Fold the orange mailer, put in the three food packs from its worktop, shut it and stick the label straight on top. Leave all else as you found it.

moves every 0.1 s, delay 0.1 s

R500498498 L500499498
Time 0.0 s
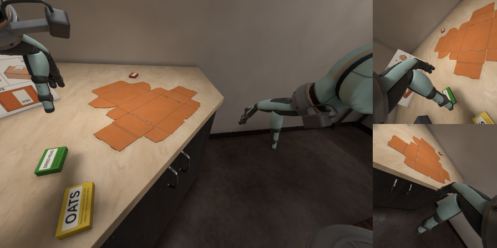C538 R548553318500600500455500589081t513490603i518589604m503590605e616510250 L439535313500600500545500411081t513510603i518411604m503410605e397511242 E473527

E510505
E535518
L499498499 E566534
E588546
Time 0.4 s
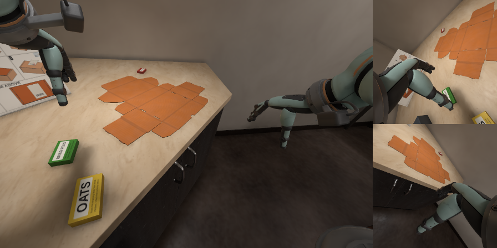C541 R555552314500600500462500593081t513490603i518589604m503590605e617508241 L446534318500600500538500407081t513510603i518411604m503410605e398510251 E477529

E590548
E571538
hold
hold
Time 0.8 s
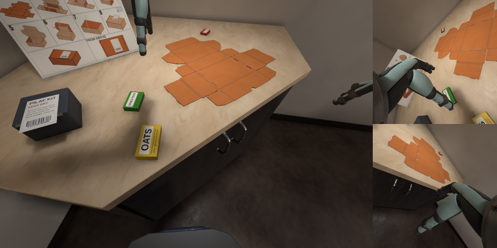C554 R582548292500600500498500600081t513490603i518589604m503590605e614504201 L481530334500600500502500400081t513510603i518411604m503410605e413506288 E499540

hold
hold
hold
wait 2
R499497499 L499497498
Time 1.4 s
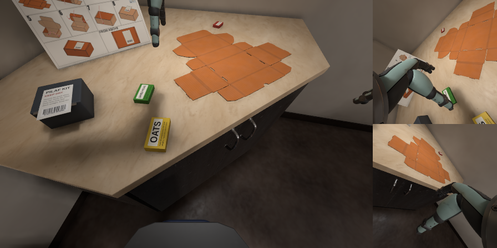C554 R584548290500600500500500600081t513490603i518589604m503590605e614504198 L483530334500600500500500400081t513510603i518411604m503410605e414506290 E500541

R499492498e497488500 L499491497e500489495
R499485497501500500500e495476498 L499484497501500500500e500478490
R499479496e497469499 L499478496e501472488
R499475496e499468501 L499474496e502471489
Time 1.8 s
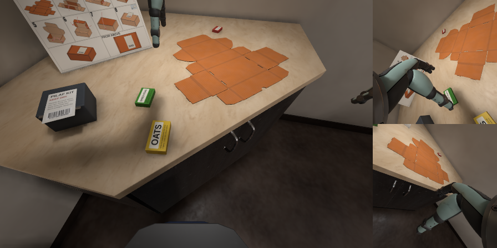C553 R584548292500600501500499600081t513490603i518589604m503590605e612504199 L483530336500600501500501400081t513510603i518411604m503410605e414505289 E500541

R500471498e500469502 L499471498e503471489
R500474500e501471503 L499475500e503475491
R499479500e502474503 L499480500e502478493
R499480500e503476503 L499481500e502479494
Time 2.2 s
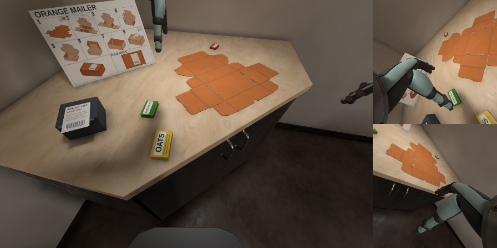C550 R584549298500600500500500600081t513490603i518589604m503590605e612502206 L483530342500600501500501400081t513510603i518411604m503410605e416504291 E500541

R499479500e503476503 L499479499e502479494
R499480499e503477503 L499480499e502480495
R499481498e503478503 L499481499e502481495
R499480499e503478503 L499481499e502481496
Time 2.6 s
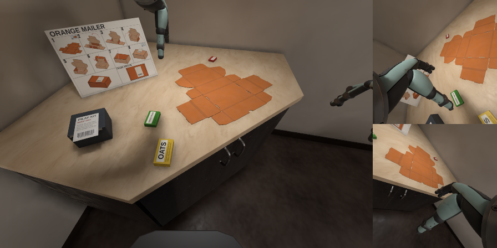C548 R584551303499600500500500600081t513490603i518589604m503590605e613502211 L483532348500600501500501400081t513510603i518411604m503410605e417505293 E500541

R499479500e503478503 L499480500e502480496
R499480500e503479503 L499480500e502480496
R499480499e503479503 L499481500e502481496
R499479499e502478503 L498481500e502480496
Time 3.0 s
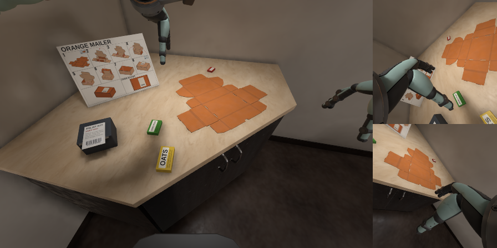C546 R584552308500600500500500600081t513490603i518589604m503590605e614502217 L483534352500600500500500400081t513510603i518411604m503410605e418506296 E500541

R499482500e502478504 L498483500e502481497
R499488500e502480505 L499488499e501485498
Re500488504 L499495500e501493500
L499499500
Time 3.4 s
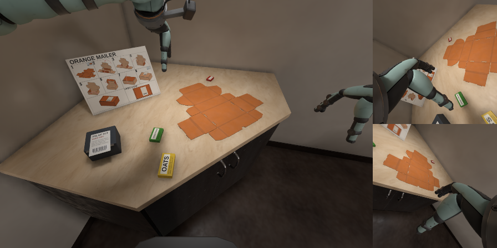C544 R584556312500600500500500600081t513490603i518589604m503590605e614502222 L483537356500600501500501400081t513510603i518411604m503410605e418507298 E500541

hold
hold
hold
hold
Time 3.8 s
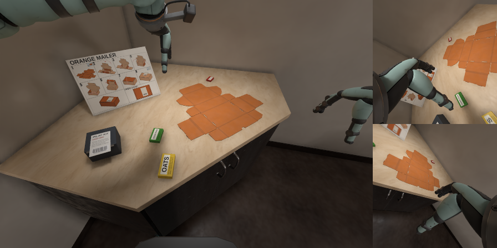C544 R584556312499600500500500600081t513490603i518589604m503590605e614501221 L483538357500600500500500400081t513510603i518411604m503410605e418506298 E500541

B501497501
R499497499499500500500 B503492505
L501498500499500500500 B505485509
R503500501500500500500 L503499501 B507478512
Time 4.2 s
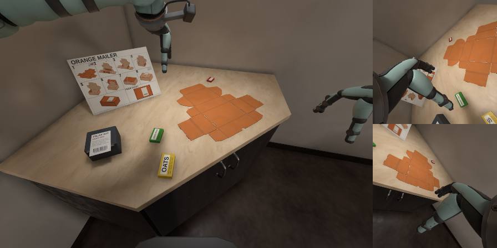C544 R584555313500600500500500600081t513490603i518589604m503590605e615501222 L484537357500600501500501400081t513510603i518411604m503410605e419506298 E500541

B510471515
B512465519
B514460523
B516455525
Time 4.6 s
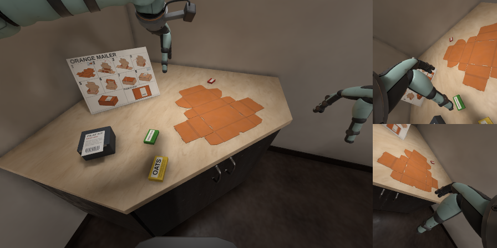C544 R584556313500600500500500600081t513490603i518589604m503590605e613501221 L483538357500600500500500400081t513510603i518411604m503410605e418506298 E500541

B517450528
B519446530
B521442532
R501499499 B522439534
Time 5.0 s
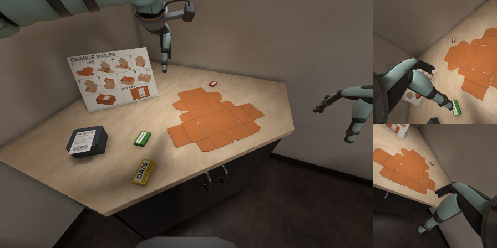C544 R584555313500600500500500600081t513490603i518589604m503590605e612501220 L483538357500600500500500400081t513510603i518411604m503410605e417507298 E500541

B522436536
B523435536
B524434537
B524434537
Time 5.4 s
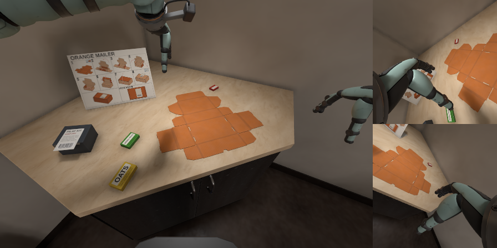C544 R584556313500600500500500600081t513490603i518589604m503590605e610501220 L483538357500600500500500400081t513510603i518411604m503410605e416506298 E500541

B524434537
B524435536
B523437535
B521440534
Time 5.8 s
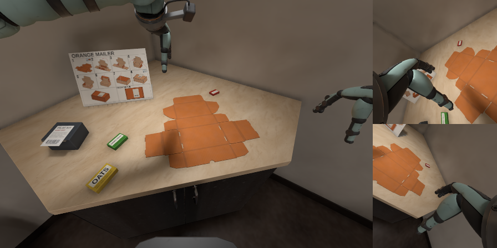C544 R584556312500600500500500600081t513490603i518589604m503590605e610501220 L483538357500600500500500400081t513510603i518411604m503410605e415506298 E500541

B520443532
B519446530
B517451528
B515456525
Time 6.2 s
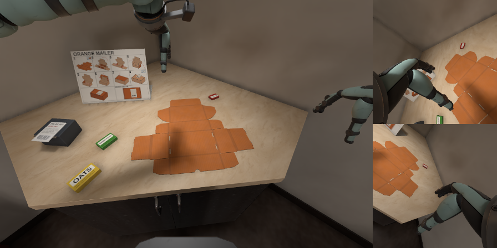C544 R583556312500600500500500600081t513490603i518589604m503590605e610501220 L483538357500600500500500400081t513510603i518411604m503410605e415506298 E500541

B514462521
B512467518
B509473515
B506480511
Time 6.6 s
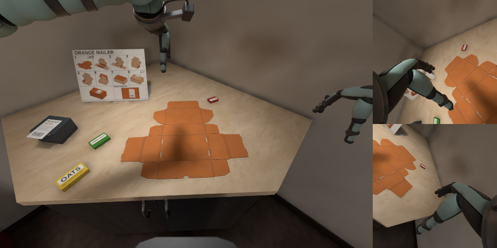C544 R583556312500600500500500600081t513490603i518589604m503590605e611501220 L483538356500600500500500400081t513510603i518411604m503410605e416506297 E500541

B504487507
B502493504
hold
hold
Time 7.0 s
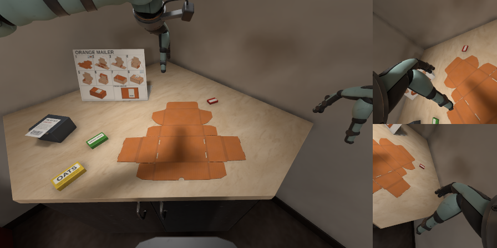C544 R583556312500600500500500600081t513490603i518589604m503590605e613501221 L483537356500600500500500400081t513510603i518411604m503410605e417506297 E500541

hold
hold
hold
hold
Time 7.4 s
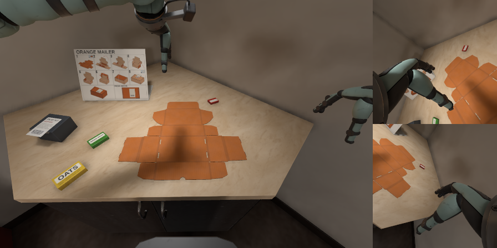C544 R584556312500600500500500600081t513490603i518589604m503590605e615501222 L483538357500600500500500400081t513510603i518411604m503410605e419506298 E500541

hold
hold
hold
hold
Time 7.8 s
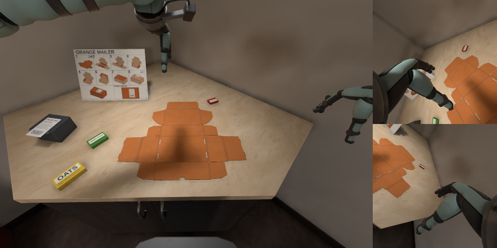C544 R584556312500600500500500600081t513490603i518589604m503590605e614501222 L483538356500600500500500400081t513510603i518411604m503410605e418506298 E500541

Lm500501500
Li498500500m500516499
Li496500500m500537488
Li496500500m501547468
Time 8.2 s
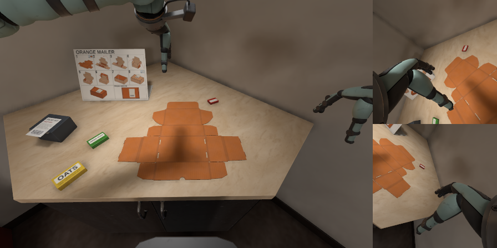C544 R584556312500600500500500600081t513490603i518589604m503590605e614501222 L483538357500600500500500400081t513510603i517411604m503421605e418506298 E500541

Li497500500m502535463
Lm501515474
hold
Lm500501495
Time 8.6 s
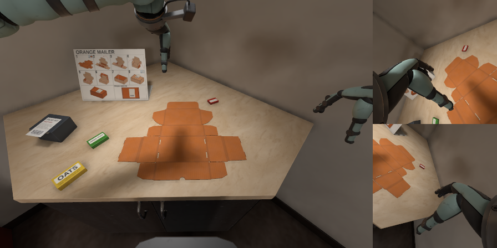C544 R584556312500600500500500600081t513490603i518589604m503590605e614501222 L483538356500600500500500400061t513511603i513411604m505463567e418506298 E500541

Lm500500496
Rm500499500
Ri498500500m500484499
Ri496500500m500463488
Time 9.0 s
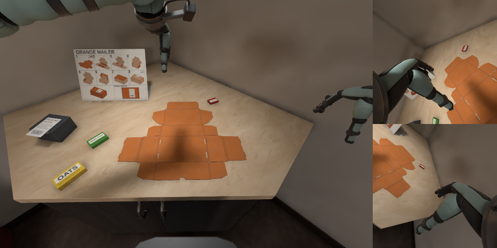C544 R584556312500600500500500600081t513490603i517589604m503585605e614501222 L483538356500600500500500400061t513511603i513411604m505463563e418506298 E500541

Ri496500500m501453468
Ri497500500m502465463
Rm501485474
hold
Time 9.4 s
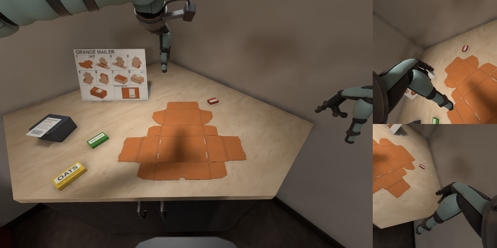C544 R584556312500600500500500600061t513490603i513589604m505538572e614501222 L483538356500600500500500400061t513511603i513411604m505463563e418506298 E500541

Rm500499494
hold
R499497499t500506501i500495501 L495510501501505500500t500494501i500505501
R499496499t500509500i500490498 L488528505501512499500t500491500i500510498
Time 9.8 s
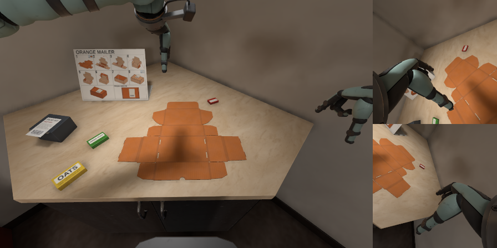C544 R584556312500600500500500600060t513490603i513588604m505536563e614501222 L483538357500600500499500400060t513510603i513411604m505463563e418506298 E500541

R498496499t500512495i500488493m500500499 L483538508501516498500t500488495i500513493
Rt500513488i500487486 L482541510502517498500t500487488i500513486
Rt500511488i500492490 L483541509502517499500t500489488i500508490
Rt500509499i500492499m500500499 L484541508502517499500t500491499i500507499m500500498
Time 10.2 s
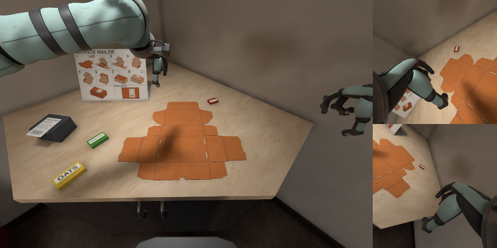C544 R584555312500600500500500600035t513506597i513571595m505536562e614501222 L477555361502600502475502403035t513494597i513429595m505463563e408519300 E500541

Rt500500498i500499499m501500500 L484540508502518498500t500500498i500501499m500500499
Rt500503498i500498499 L484541509502518498500t500497498i500502499
Rt501512496i502488495m500500498 L483541509502517499500t501488496i502512495m500500498
Rt500498498i500501498m499500500 L483541509502517499500t500502498i500499498m500500501
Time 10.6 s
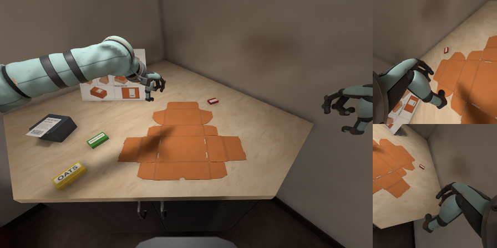C544 R584555312500600500500500600028t513511593i513567593m506536562e614501222 L470574365505600504450506413028t513489593i513433593m505463562e398536299 E500541

Rt499496498m500500501 L484541509502517498500t499504498
L484541509502517498500
L484541509502517499500
L484541509502518499500
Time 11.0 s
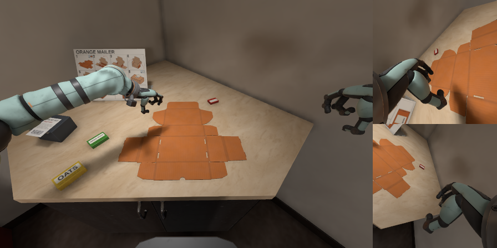C544 R584555312500600500500500600029t513510591i513568591m505536563e614501222 L463593370508600505430509429030t513490591i513432591m505463563e395550297 E500541

L484540508502518499500
L484541508503517499500
L485541509503517499500
L484540510502517500500
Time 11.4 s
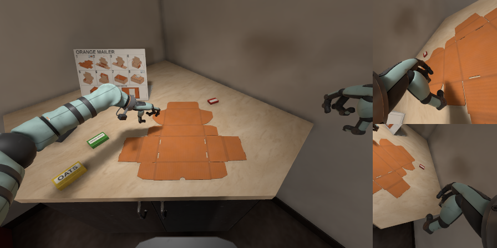C544 R584555312500600500500500600030t512510591i513568591m506536563e614501222 L456612374512599505414513451030t512490591i513432591m505463563e398565297 E500541

L488529506502513500500
L496512501
L499501499
hold
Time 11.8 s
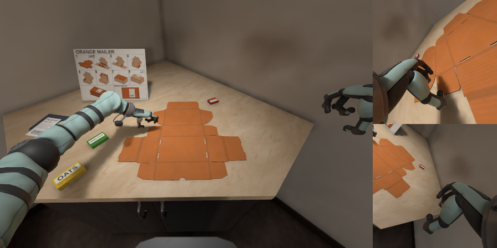C544 R584555312500600500500500600030t512510591i513568591m506536563e614501221 L453623376513599505408514464030t512490591i513432591m505463563e406573299 E500541

hold
hold
L500498500
R500498498 L500497499
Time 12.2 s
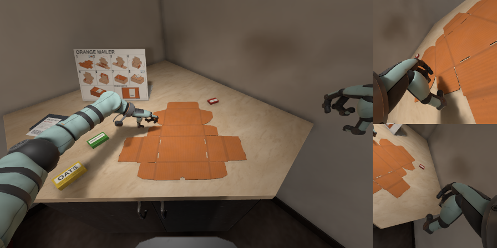C544 R584555312500600500500500600030t512510591i513568591m506536563e614501222 L452623377513599505408514464030t512490591i513432591m505463563e406573299 E500541

hold
hold
R499498498
R499498499
